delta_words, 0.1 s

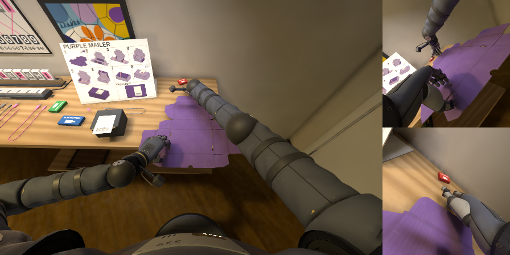R 2 563 649, 1 99 14, 1 -14 99, 0, tips 64 95 80, 23 80 105, 5 84 111, -14 78 105, -40 123 85. L -114 540 290, 14 94 32, -37 34 -86, 50, tips 15 -15 124, 21 -79 125, 4 -79 125, -12 -80 122, -27 -81 109. Base. Head 0 52. Camera 1363, 0 79 62, 100 0 0

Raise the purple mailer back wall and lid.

R right 0 tipaway 0t500500500i500500500m500500500r500500500l500500500 L down 5 ccw 1 open 1t500500500i500500500m500500500r500500500l500500500 B500500500 E499500
